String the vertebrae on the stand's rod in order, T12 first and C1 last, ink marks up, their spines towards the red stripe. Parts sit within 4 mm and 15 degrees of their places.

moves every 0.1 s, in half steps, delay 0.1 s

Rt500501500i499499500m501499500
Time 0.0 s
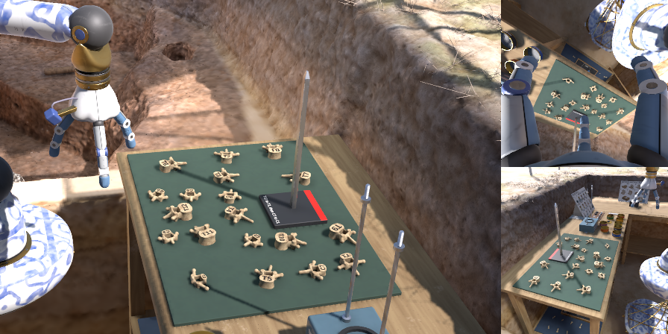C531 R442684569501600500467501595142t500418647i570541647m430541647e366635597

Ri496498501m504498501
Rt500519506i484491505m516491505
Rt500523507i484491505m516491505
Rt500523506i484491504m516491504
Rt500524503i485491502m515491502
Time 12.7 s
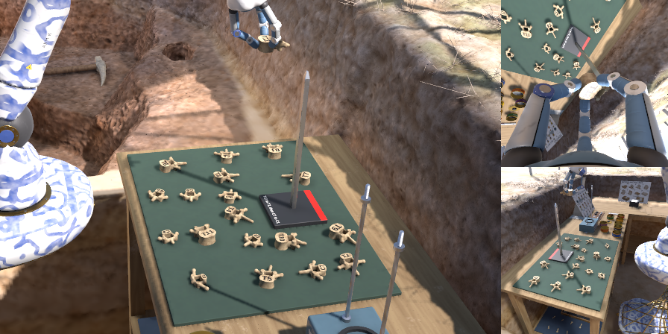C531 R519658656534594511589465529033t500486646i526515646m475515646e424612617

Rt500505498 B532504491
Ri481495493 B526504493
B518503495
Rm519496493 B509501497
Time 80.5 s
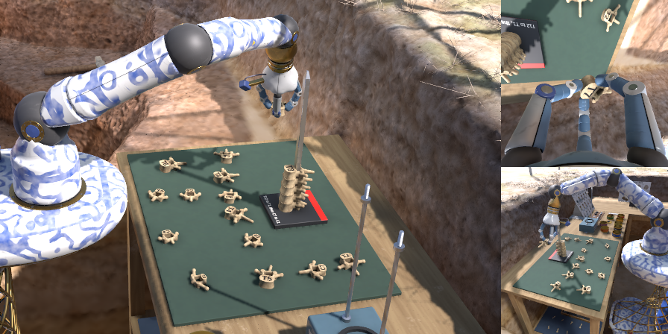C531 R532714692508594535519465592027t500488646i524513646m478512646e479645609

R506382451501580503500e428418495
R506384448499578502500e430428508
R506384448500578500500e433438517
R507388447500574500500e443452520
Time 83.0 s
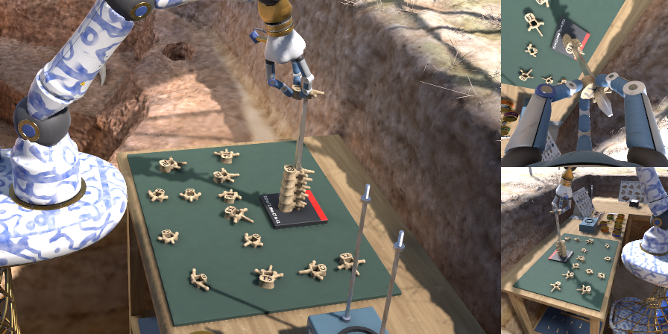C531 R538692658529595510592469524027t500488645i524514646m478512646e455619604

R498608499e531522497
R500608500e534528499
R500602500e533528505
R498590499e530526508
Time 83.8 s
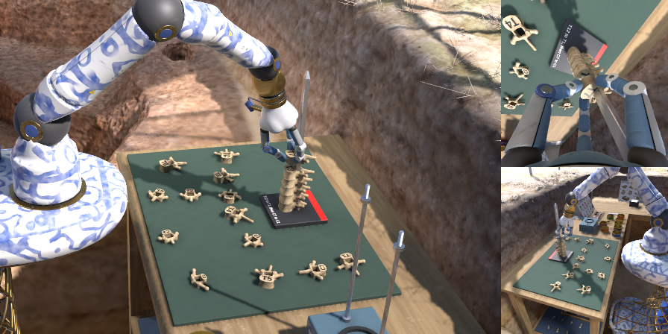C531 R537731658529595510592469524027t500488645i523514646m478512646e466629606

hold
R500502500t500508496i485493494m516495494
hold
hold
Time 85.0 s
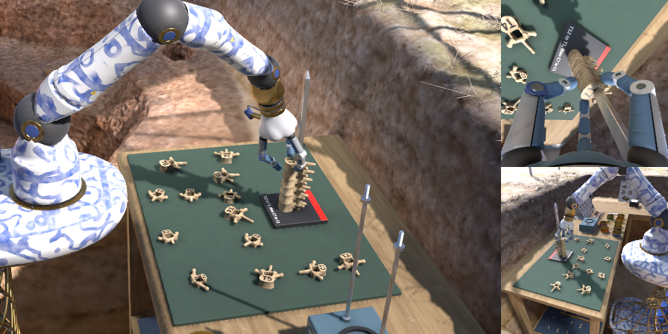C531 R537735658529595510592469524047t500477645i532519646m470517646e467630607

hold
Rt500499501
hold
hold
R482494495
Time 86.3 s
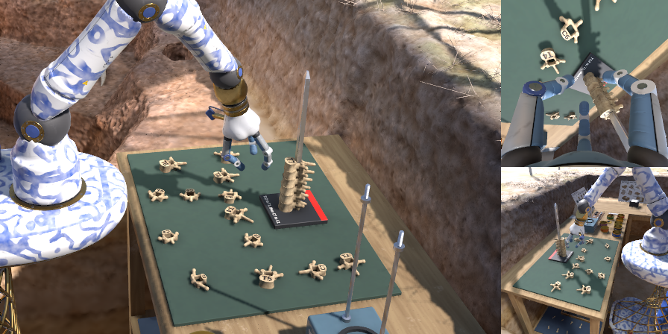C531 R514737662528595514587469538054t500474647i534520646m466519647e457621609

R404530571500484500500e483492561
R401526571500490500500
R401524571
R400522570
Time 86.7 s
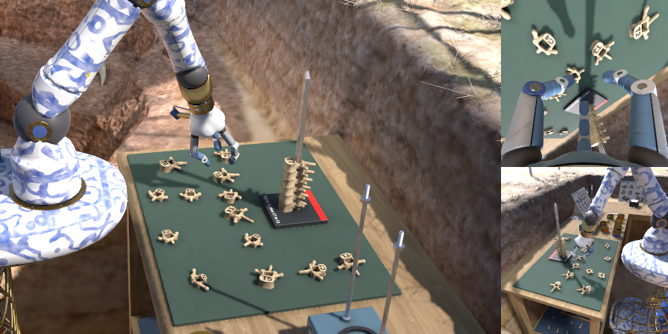C531 R493744678526595516582470548054t500474647i534520646m466519647e453619622

R400516570
R405512566
R412510559
R426510549
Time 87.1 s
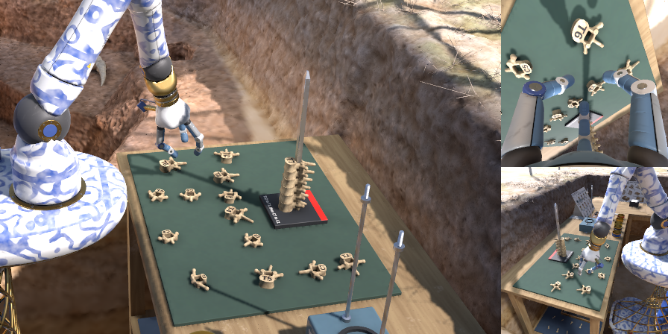C531 R471747692525595516582470548054t500474647i534520646m466519647e446619638

R442512540
R460522526e500516532
R478530514
R491528506
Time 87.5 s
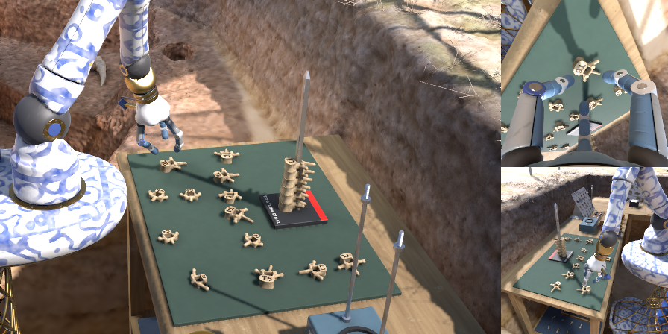C531 R460751700525596516583471548054t500474647i534520646m466519647e442621647

R497522501500500500500
R501514498
hold
R500500500
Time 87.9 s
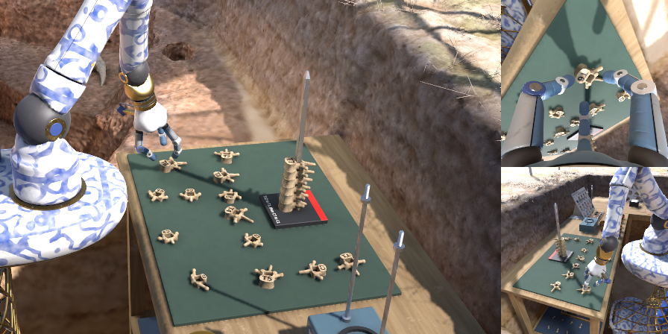C531 R459756700525596515583471548054t500474647i534520646m466519647e444624651

hold
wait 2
R500516500t500506500i496498500m505498500
R500532500
R500538500t500506500i496498500m505498500
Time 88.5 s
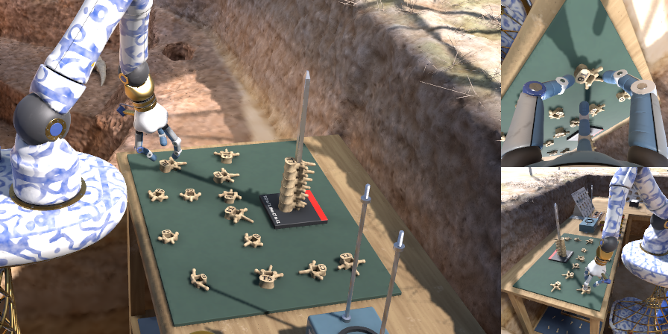C531 R459758700525596515583471548050t500476647i533519646m468518647e444626654

R500534500t500506500i496498500m505497500
R500526500t500506500i496498500m504497500
R500518500t500506500i496498500m504497500
R500510500t500506500i496498500m505497500
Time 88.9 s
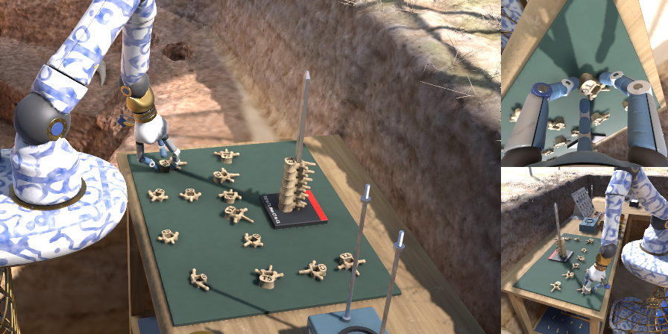C531 R459765700525596515583471548037t500484647i528517646m473515647e446631658

Rt500506500i496498500m505498500
Rt500506499i496498500m505498500
Rt500506500i496497501m505497500
Rt500503498i497498499m504497498
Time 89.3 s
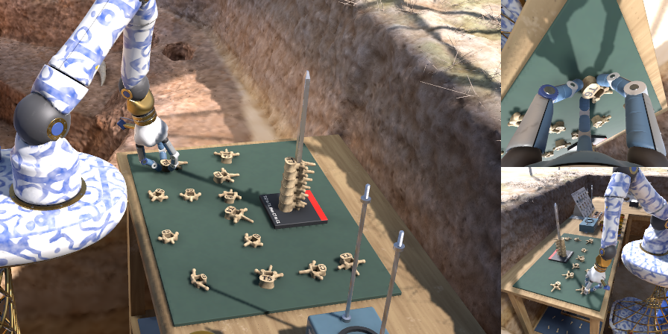C531 R459766700525596515583471548028t500490647i525515647m477514647e447631658

Rt500507496i491494496m509494495
Rt500511493i485491493m515491492
Ri485491493m515491493
Ri485492493m515492493
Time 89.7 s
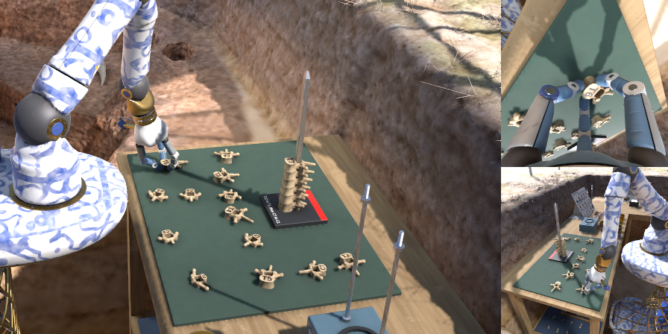C531 R459766700525596515583471548025t500491646i524514646m478512646e447631658

hold
R500496500
R500480500
R501462498
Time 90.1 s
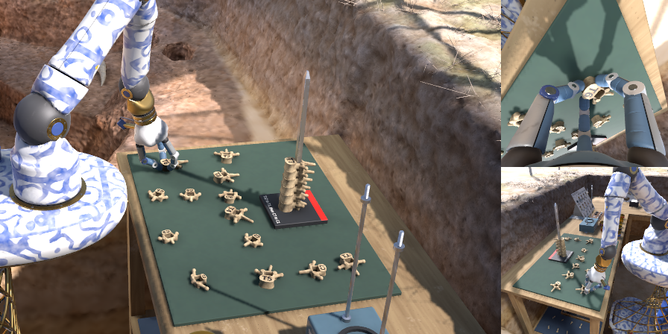C531 R459765700525596515583471548024t500492646i524513646m479512646e446630657

R506440487500502500500
R514420476500506500500
R522406460500512500500
R530398448500518500500
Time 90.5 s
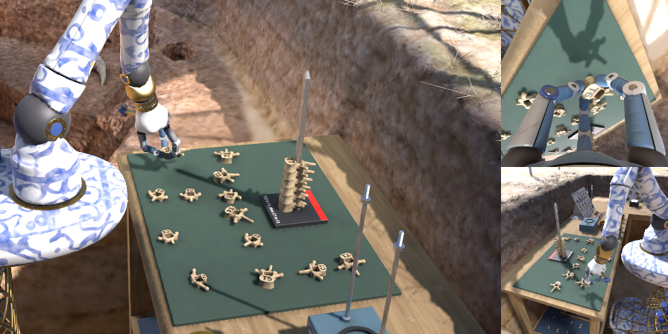C531 R461753698525596515583470546024t500492646i524513646m479512646e442622648

R536396442499522502500
R539396442499522502500
R546398446499522502500
R552398451498518499500
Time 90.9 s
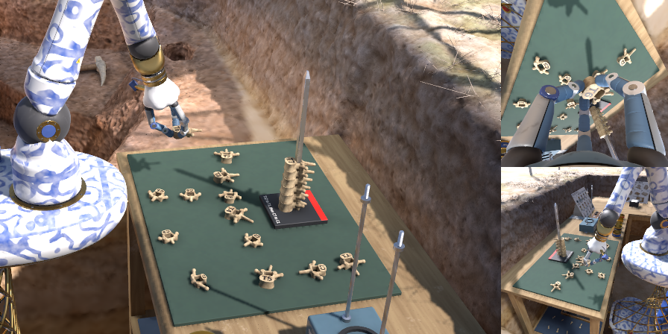C531 R470728685528595512590470532024t500492646i524513646m479512646e428608624

R562398455498512499500
R568400457i485493494m515493494
R575404461
R578408466
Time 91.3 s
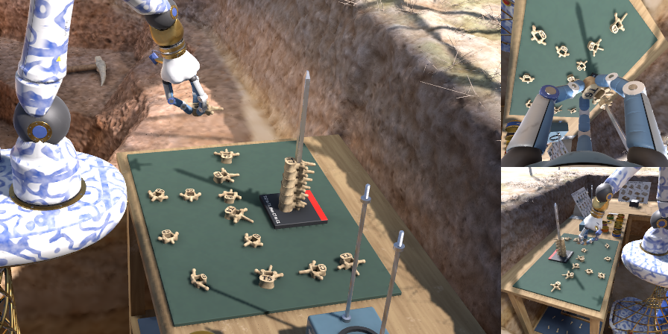C531 R484706675529595509592469526024t500492646i523514646m479512646e416605617

R585412470
R588414473
R594416474
R595418477e564512488
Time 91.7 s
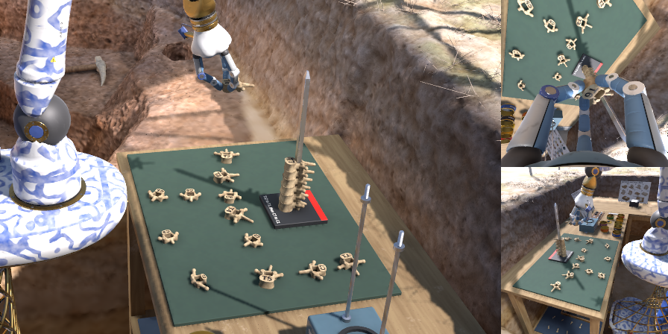C531 R502686669529595509592470526024t500492646i523514646m478512646e422606616

R596422480
R594426479m516494493
R586438480
R576452481
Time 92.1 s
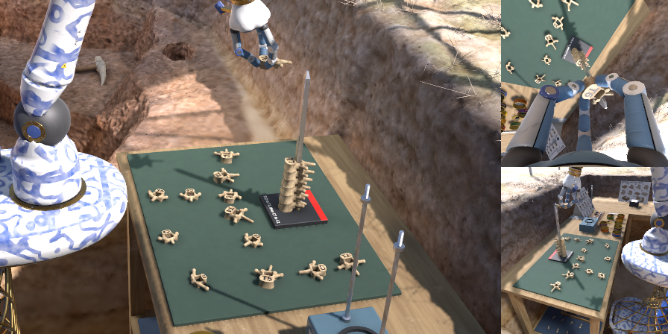C531 R520671664529595509592470526024t500492646i523514646m478512646e433609614

R565476479
R554496476
R539504481
R526506486t500509495i484493493
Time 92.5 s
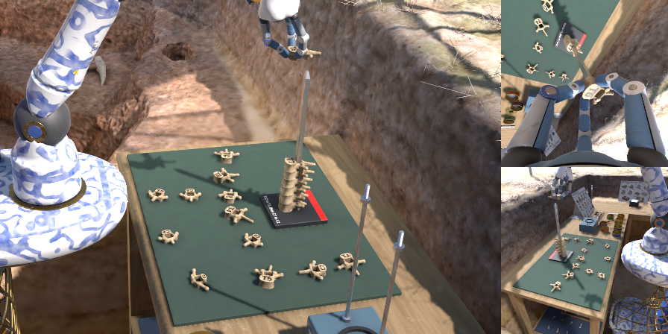C531 R535665659529595509592470526024t500492646i524514646m479513646e447614614

R514504493
hold
hold
R500500500
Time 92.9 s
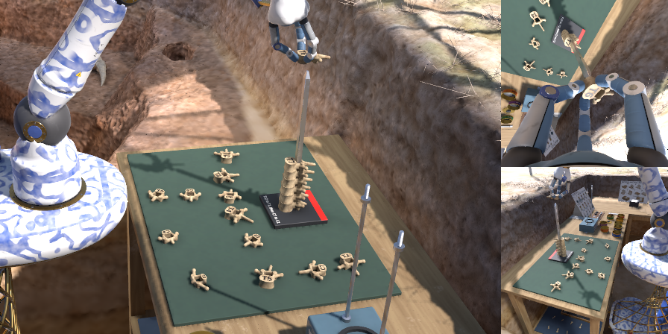C531 R538666658530595509592469526024t500492646i523514646m479513646e448615614

hold
hold
R497514498501498503500
R495528497499498504500
R498536496
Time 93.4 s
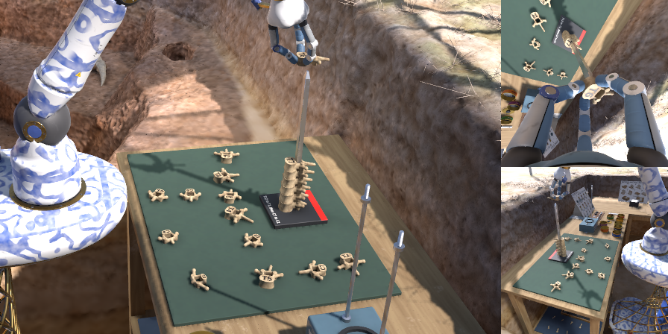C531 R538668658528595509592470526024t500492646i523514646m479513646e448615614

R498538499
R498540499
R498546499
R500564500
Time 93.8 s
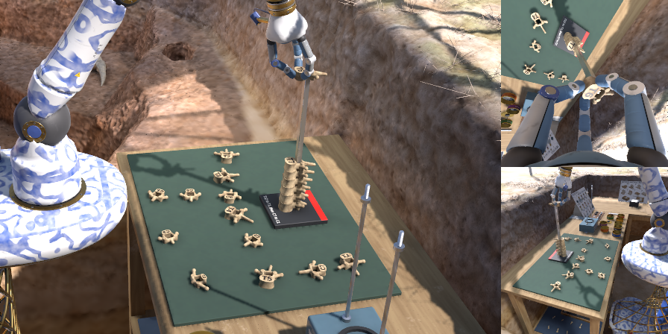C531 R537677657528596509592471526024t500492646i523514646m479513646e448615613

R500582500
R500594500t500508496i483494493
R500602500
R500604500
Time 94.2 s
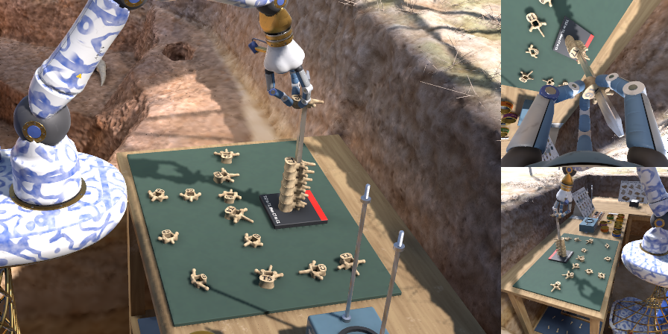C531 R537696657528596509592471526024t500492646i523514646m479513646e450616613

R498602499
R498594499e534522496
R500584500e533524498
R500570500e527520503
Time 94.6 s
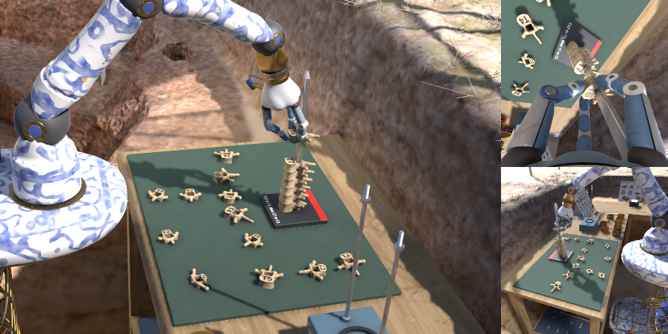C531 R537718657528596509592471526024t500492646i523514646m479513646e457621613

R500554500e520516506
R500538500e514512505
R500524500e509508504
R500512500e503504502
